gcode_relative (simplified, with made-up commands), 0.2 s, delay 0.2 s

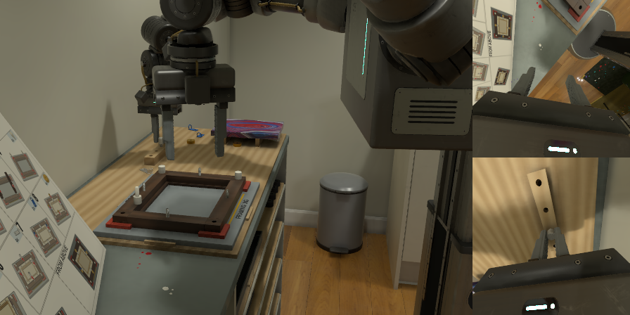R 581 -418 55, 0 0 -100, 99 -14 0, 14. L 399 235 236, 0 0 -100, -96 -28 0, 62. Base. Camera 300 968 472, 5 -95 -32, -100 -5 1

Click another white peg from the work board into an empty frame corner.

T1 G91 G1 X-12.5 Y34.2 Z12.2 A0.0 B-0.1 C-4.0 S0.5
